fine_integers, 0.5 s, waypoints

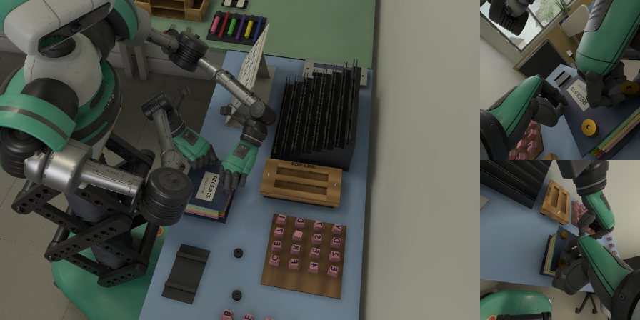R 301 66 62, -1 1 -100, 96 -29 -1, 10, tips 16 29 106, 18 64 107, 7 44 69, -10 40 61, -22 40 56. L 396 -15 77, -11 -33 -94, 33 88 -35, 0, tips 12 -42 118, 24 -49 125, 3 -48 124, -10 -42 60, -21 -40 54. Base. Camera 562 -761 1184, -11 60 -79, 98 18 0
30095,6636,6242,-25103,-18601,26,1004,1587,2856,10632,1829,6366,10681,652,4354,6936,-971,3996,6147,-2160,3996,5562,39602,-1533,7684,-5414,-29931,5404,0,1220,-4188,11836,2372,-4881,12519,304,-4814,12355,-1001,-4165,6012,-2123,-4022,5427,0,0,0

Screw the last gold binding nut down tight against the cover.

30435,6734,6069,-11391,-29128,70,1349,1677,2622,10650,1818,6524,10681,653,4355,6949,-978,4003,6196,-2133,3996,5568,39500,-1534,6866,-5415,-29890,5276,31,988,-4114,11874,2346,-4797,12488,233,-5224,12675,-1009,-4169,6020,-2097,-4096,5388,4,10,2
